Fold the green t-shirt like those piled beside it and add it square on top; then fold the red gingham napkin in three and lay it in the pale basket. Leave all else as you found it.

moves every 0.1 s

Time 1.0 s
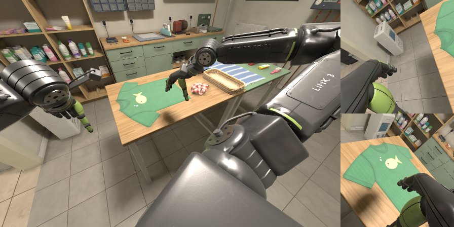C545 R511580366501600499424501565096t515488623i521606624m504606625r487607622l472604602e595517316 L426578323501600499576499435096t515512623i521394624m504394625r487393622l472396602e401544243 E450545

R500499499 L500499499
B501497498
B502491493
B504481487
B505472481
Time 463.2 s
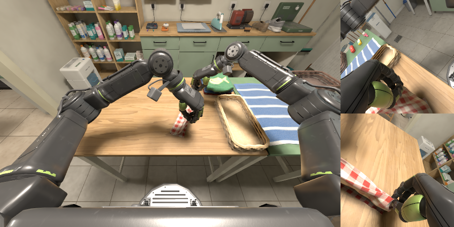C550 R539595371499600497406500534000t517549620i522560626m504553623r487552622l473554609e603559305 L521588320500600500405500531000t517451620i522439626m504444624r487447622l472446609e432569316 E500550

R507509496 L505508496
R505510497 L502510498
R503511497 L500512499
R501512498 L499513499e497504498
R501512499 L499513499
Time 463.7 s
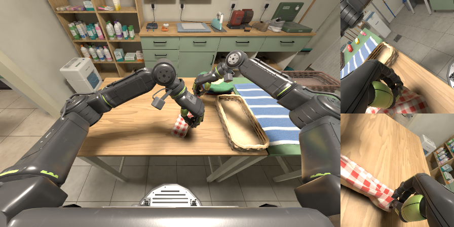C550 R542603370499600497406500534000t517549620i522560626m504553623r487552622l473554609e605562303 L523596319500600500405500531000t517451620i522439626m504444624r487447622l472446609e432572316 E500550

R500511499 L499512499
R500509499 L499511499
R500506499 L499507499
L499503499
R499499499
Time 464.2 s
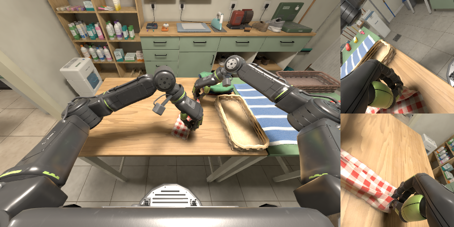C550 R543607370499600496406500534000t517549620i522560626m504553623r487552622l473554609e605564303 L523600319500600500405500531000t517451620i522439626m504444624r487447622l472446609e431575315 E500550

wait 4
R498498499 L498499499
hold
hold
hold
R497497500 L497497500
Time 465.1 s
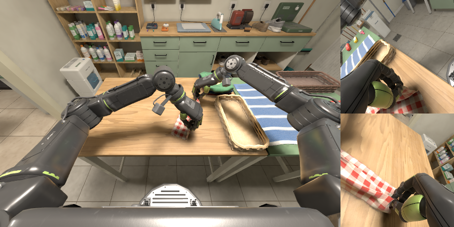C550 R542606370499600497406500534000t517549620i522560626m504553623r487552622l473554609e605564303 L523600319500600500405500531000t517451620i522439626m504444624r487447622l472446609e431575315 E500550

R494495501 L494494501
R491492502 L491491502
R489490503 L490490502
R488489503 L488489503
R487489503 L487488504
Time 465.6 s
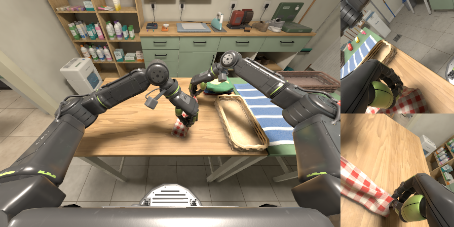C550 R537602372499600496406500534000t517549620i522560626m504553623r487552622l473554609e602563305 L518595321500600500405500531000t517451620i522439626m504444624r487447622l472446609e428573314 E500550

R486488504 L486488504
R485488504 L486488504
R485489504 L485488504
R485488504 L485488504
R486488504 L485489504
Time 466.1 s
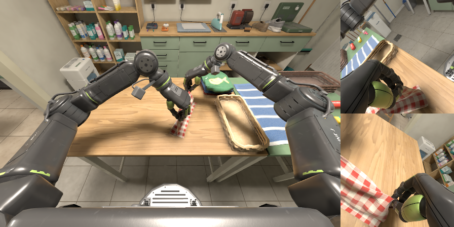C550 R530596375499600496406500534000t517549620i522560626m504553623r487552622l473554609e595560310 L510589324500600500405500531000t517451620i522439626m504444624r487447622l472446609e423570313 E500550

R485489504e487492507 L485489504
R485490505e486492507 L485490504
R485491505e485492508 L485491504
R484492505e484495507 L484493505
R485493505 L484494505
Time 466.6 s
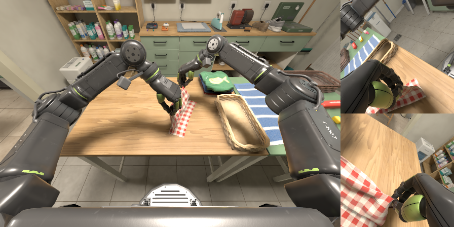C550 R521592378499600496406500534000t517549620i522560626m504553623r487552622l473554609e588556313 L502585327500600500405500531000t517451620i522439626m504444624r487447622l472446609e418568312 E500550

R485493505 L485494504
R487497504 L487497504500500501500
R489496503501500500500 L490497503
R493497501 L493498501
R498498499 L499499499
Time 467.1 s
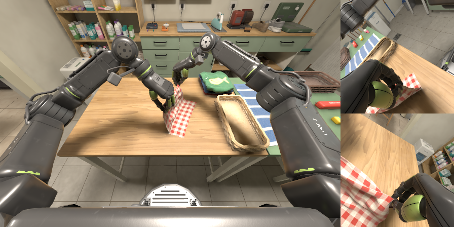C550 R516590380499600497406500534000t517549620i522560626m504553623r487552622l473554609e582555316 L496584329500600500405500531000t517451620i522439626m504444624r487447622l472446609e414567310 E500550

R504499498 L504499497
R509500496 L509499496
R511501495 L511500495
R512501495 L512501494
R512502494 L513501494
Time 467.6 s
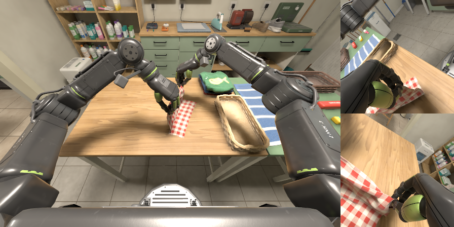C550 R521591378499600497406500534000t517549620i522560626m504553623r487552622l473554609e586556314 L502584327499600500405499531000t517451620i522439626m504444624r487447622l472446609e417567312 E500550

R512503494 L513502494
R512503495 L512502494
R511504495 L511504495
R510506495 L511505495
R510508495 L510507495
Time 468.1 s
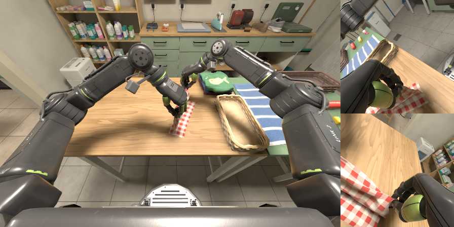C550 R527594376499600497406500534000t517549620i522560626m504553623r487552622l473554609e592558311 L508587325499600500405499531000t517451620i522439626m504444624r487447622l472446609e421568313 E500550

R510509495 L510508495
R510509495 L509509496
R509509495 L509509495
R510510496e507501497 L509509495
R509509496e507502496 L509508496e504503501
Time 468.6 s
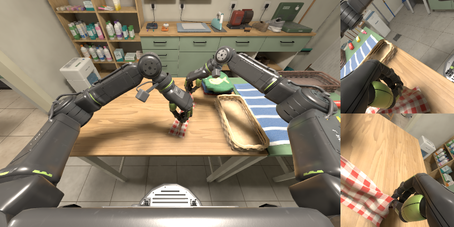C550 R532600374499600497406500534000t517549620i522560626m504553623r487552622l473554609e597560309 L514592323499600500405499531000t517451620i522439626m504444624r487447622l472446609e425571314 E500550

R509508495 L509508496e504502501
R509509495 L509508495
R509509495 L508509495
R509509496 L507509496
R508508496 L507508496
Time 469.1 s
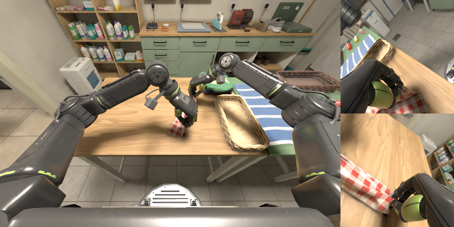C550 R537605372499600497406500534000t517549620i522560626m504553623r487552622l473554609e601563306 L518597321499600500405499531000t517451620i522439626m504444624r487447622l472446609e427573314 E500550

R507507496 L506506497
R505505497 L505505497
R503503498 L503503497
R501501498 L501501498
hold
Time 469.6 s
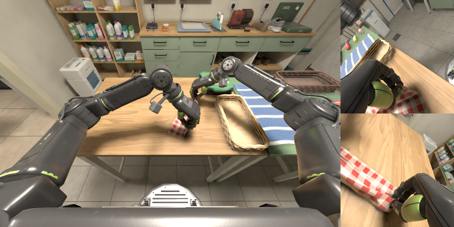C550 R540608371499600497406500534000t517549620i522560626m504553623r487552622l473554609e603565304 L521600320499600500405499531000t517451620i522439626m504444624r487447622l472446609e429574314 E500550

hold
hold
R501500499 L501501498
R503502498500500501500 L503503497
R504503498500500502500 L504504497
R503502499501500502500 L504504497
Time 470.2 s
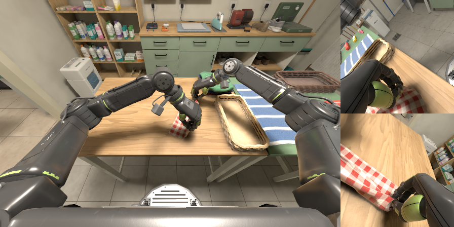C550 R541609371497600497406498534000t517549620i522560626m504553623r487552622l473554609e604566303 L522601320499600500405499531000t517451620i522439626m504444624r487447622l472446609e430575314 E500550

R502502499501500502500 L502504497
R501502498501500502500 L501504498
R500502499501500502500 L500503499500500499500
R500501499501500502500 L499503499
R500501499501500502500 L498504499
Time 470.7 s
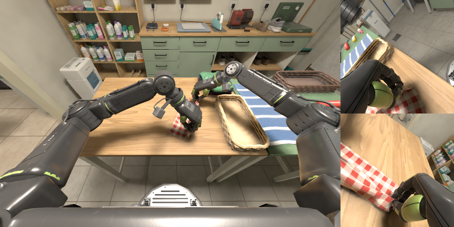C550 R542611371493600499406494534000t517549620i522560626m504553623r487552622l473554609e606568301 L523604319500600500405500531000t517451620i522439626m504444624r487447622l472446609e431577314 E500550

R499501499501500502500 L497504499500500499500
R499501500501500502500 L497504499499500498500
R499501500501500502500 L496504500499500497500
R498501500501500502500 L495504500
R498500500501500503500 L495504500500500498500
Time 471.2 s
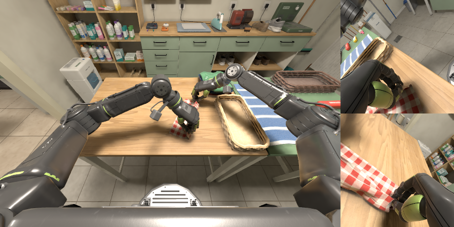C550 R542612371489599500407490534000t517549620i522560626m504553623r487552622l473554609e607569300 L522607319503600499405503531000t517451620i522439626m504444624r487447622l472446609e428580312 E500550

R498500500501500503500 L495504500499500497500
R497500500501500503500 L494504501499500496500
R496499500501500503500 L492504501499500496500
R495499500501500503500 L491505502499500497500
R495500501502500503500 L491505502499500496500
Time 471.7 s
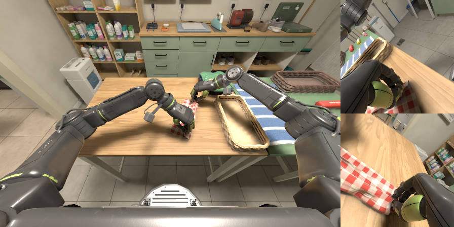C550 R540612372482598502407483534000t517549620i522560626m504553623r487552622l473554609e607571300 L518610321510599497405511531000t517451620i522439626m504444624r487447622l472446609e423584309 E500550

R495500501502500503500 L490504503499500496500
R495499501501500503500 L490504503499500496500
R495499501501500503500 L491504502499500496500
R495500500501500502500 L491504502499500496500
R495500500501500502500 L490503502499500497500
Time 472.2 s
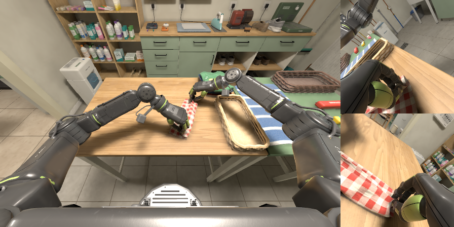C550 R537613373478597504408478533000t517549620i522560626m504553623r487552622l473554609e606574300 L514612322517598495407518530000t517451620i522439626m504445624r487447622l472446609e418588305 E500550

R495500500501500503500 L490503502499500497500
R496500501 L491503502499500496500
R496500501501500502500 L491502502498500496500
R496500500501500502500 L491502502498500497500
L494501501
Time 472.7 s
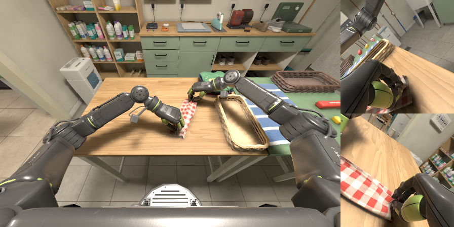C550 R535613373474596506409473533000t517549620i522560626m504553623r487552622l473554609e605576300 L510614324524597492408525530000t517451620i522439626m504445624r487447622l472446609e414590301 E500550

hold
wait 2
R499498500
hold
L500500499
R500499499
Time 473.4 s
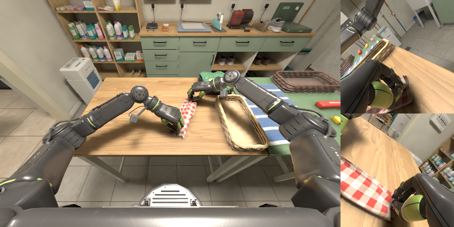C550 R535613374473596506409473533000t517549620i522560626m504553623r487552622l473554609e605576300 L509614324524597492408525530000t517451620i522439626m504445624r487447622l472446609e414590301 E500550

L500499499
hold
hold
R498499499500500499500 L499499499
R497499500500500498500t501517491i498482493m500495498 L498499500t501483491i498519492m500506497
R497498500499500497500t500511495i498485495m500497499r500501500l500502500 L497498500t500489495i498515494m500504498r500499500l500498500
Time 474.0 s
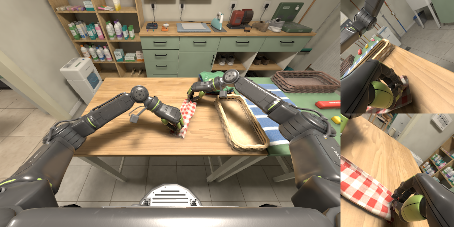C550 R535613374475597506409474533000t517549620i522560626m504553623r487552622l473554609e605575300 L509614324524597492408525530000t517451620i522439626m504445624r487447622l472446609e414590301 E500550

R497498500499501496500t499496501i498493498m500503501r500506500l499506500 L497498500500500499500t499504502i499507498m500499500r500495500l500495500
R497499500499500496500t498486504i499499500m500507502r500508500l500505500 L497498499t498514504i500502499m500496501r500493500l500494500
R497499500499500497500t498482504i499502499m500509501r500508500l500506500 Lt498518505i500499500m500494501r500492500l501493500
R497498500499500497500t499484504m500507501r500505500l500506500 L498498500t498517503m500495501l501494500
R497499500499500497500t499492501i500505500m500505500r500505500l500506500e496493505 L497498500t500509501i500495500m500495500r500496500l500495500
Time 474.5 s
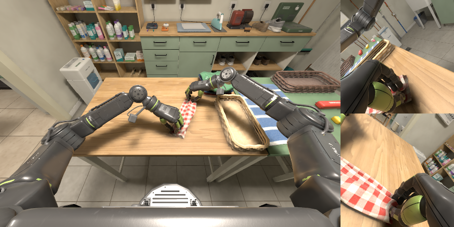C550 R534613374481598503408481534014t515532624i521561625m504561625r487561621l473562609e603573303 L508614324525597492408526530014t515468625i521439626m504439625r487438622l473437609e413590301 E500550

R497499500499500497500t500497500l500504500 L497498500t500503500i500497500l500497500
R497498500499500497500t500498500i500503501m500503500r500504500l500504500 L498499500t500501500i500496500m500497500r500496500l500496500
R497499499499500497500i500502500 L498499500t500501500r500497500
R497499500499500497500t500497500i500503500m500503500r500503500l500504500 L498498500t500503500i500497500m500497500r500496500l500496500
R497499500499500496500 L498498499
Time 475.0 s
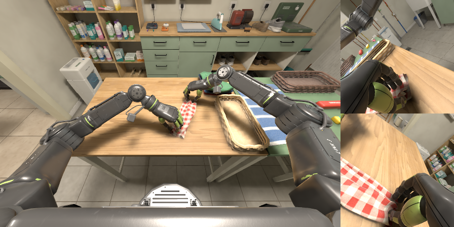C550 R532613375487599501407487534023t515528625i521566625m504566625r487567621l472568609e601570305 L507613325525597492408526530023t515472625i521434625m504434625r487433622l473431609e412590300 E500550

R496500500499500496500t500496500i500504500m500503500r500503500l500504500 L497499499t500503500i500497500m500496500r500497500l500497500
R497500500499500497500 L497499500t500502500
R498498500499500497500t500498500m500502500 L498498500
R498496500 L498496500
R498493499 L496494500
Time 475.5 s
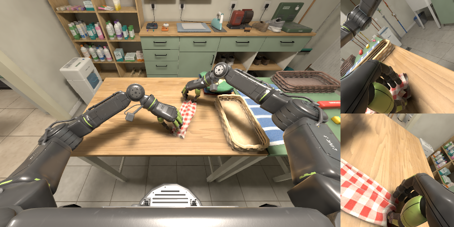C550 R531613375492600499406493534030t515524625i521570625m504569625r487569621l472572609e598568307 L506613325525597492408526530029t515475625i521431625m504430625r487430622l473429609e411590300 E500550

R500489499 L494491501
R500485499 L493488502
R499484499 L494486501
R499484499 L495486501
R500485499500501500500 L497487500501499501500
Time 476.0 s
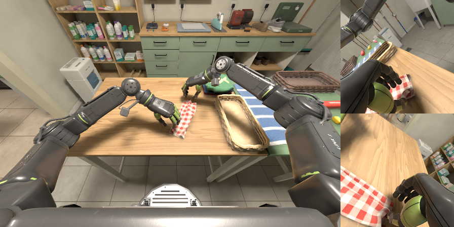C550 R531606375493600499406493534030t515524625i521570625m504569625r487570621l472572609e598565307 L503607326525597492408526530029t515475625i521431625m504430625r487430622l473429609e410587301 E500550

R500485499500503500500 L499486499501496503500e497488504
R500485499500506500500 L501485498501492505500
R500486499500508500500 L502486498502489507500
R500489499500508500500 L501489499502490506500
R500493499500506500500 L500492499501493505500
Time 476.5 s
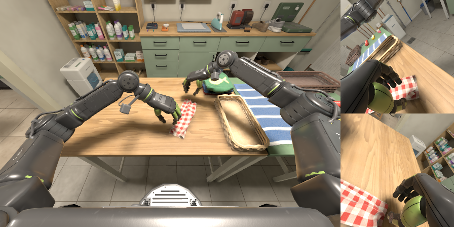C550 R531600375493600500410493543030t515524625i521570625m504569625r487570621l472572609e601562306 L503601326517598497403517518029t515475625i521431625m504430625r487430622l473429609e408580303 E500550

L500496499
R499498499
hold
hold
R500500497 L500499499500498500500
R500501495500499500500 L501499499500497500500
